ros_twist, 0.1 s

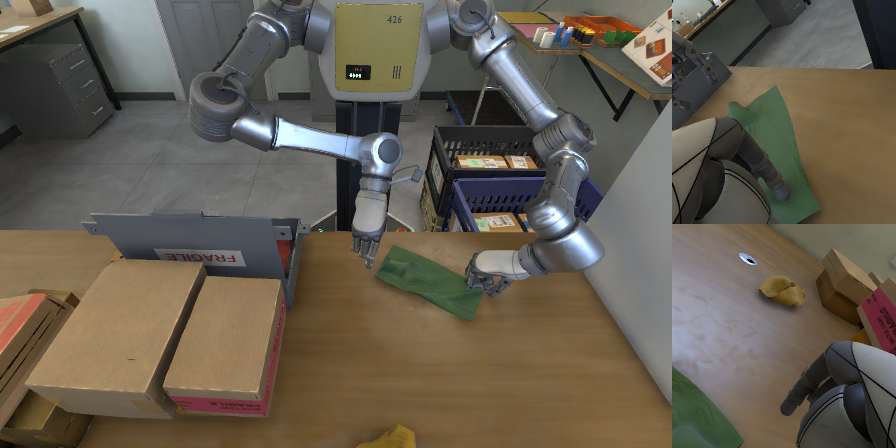R 567 -11 81, 0 0 -100, 97 -24 0, 31, tips 13 18 134, 16 83 135, 7 47 80, -11 44 71. L 611 247 17, 1 2 -100, 42 91 2, 15, tips 15 -28 134, 16 -73 136, 7 -47 80, -11 -43 71. Base. Camera 1099 -71 682, -72 -3 -69, -3 100 -1

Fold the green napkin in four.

right_twist: {linear: {x: 0.000, y: 0.000, z: 0.000}, angular: {x: 0.00, y: 0.00, z: 0.00}}
right_gripper: {position: 0.031}
right_thumb: {thumb_x: 0.000, thumb_y: 0.000, thumb_z: 0.000}
right_index: {index_x: 0.000, index_y: 0.000, index_z: 0.000}
right_middle: {middle_x: 0.000, middle_y: 0.000, middle_z: 0.000}
right_ring: {ring_x: 0.000, ring_y: 0.000, ring_z: 0.000}
left_twist: {linear: {x: 0.003, y: 0.013, z: 0.000}, angular: {x: 0.00, y: 0.02, z: 0.03}}
left_gripper: {position: 0.015}
left_thumb: {thumb_x: 0.000, thumb_y: 0.000, thumb_z: 0.000}
left_index: {index_x: 0.000, index_y: 0.000, index_z: 0.000}
left_middle: {middle_x: 0.000, middle_y: 0.000, middle_z: 0.000}
left_ring: {ring_x: 0.000, ring_y: 0.000, ring_z: 0.000}
cmd_vel: {linear: {x: 0.000, y: 0.000}, angular: {z: 0.00}}
